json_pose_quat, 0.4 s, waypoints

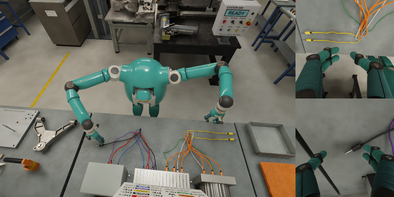R 480 -346 876, 10 -3 -99, 20 98 -1, 92, tips 0 -55 146, 12 54 146, -12 54 146. L 344 497 1075, 0 -1 -100, 0 -100 1, 26, tips 0 22 145, 12 -22 147, -12 -21 146. Base. Camera 849 95 1972, -59 -5 -80, -8 100 0
{"right": {"position": [0.480, -0.346, 0.876], "rotation": [0.051, 0.098, 0.994, -0.008], "gripper": 0.092, "thumb": [0.000, -0.055, 0.146], "index": [0.012, 0.054, 0.146], "middle": [-0.012, 0.054, 0.146]}, "left": {"position": [0.344, 0.497, 1.075], "rotation": [0.003, 1.000, -0.001, -0.001], "gripper": 0.026, "thumb": [0.000, 0.022, 0.145], "index": [0.012, -0.022, 0.147], "middle": [-0.012, -0.021, 0.146]}, "base": [0.000, 0.000, 0.000]}

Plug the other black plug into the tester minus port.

{"right": {"position": [0.481, -0.343, 0.876], "rotation": [0.051, -0.212, 0.976, 0.008], "gripper": 0.062, "thumb": [0.000, -0.044, 0.146], "index": [0.012, 0.034, 0.146], "middle": [-0.012, 0.033, 0.146]}, "left": {"thumb": [0.000, 0.022, 0.146], "index": [0.012, -0.022, 0.146]}}
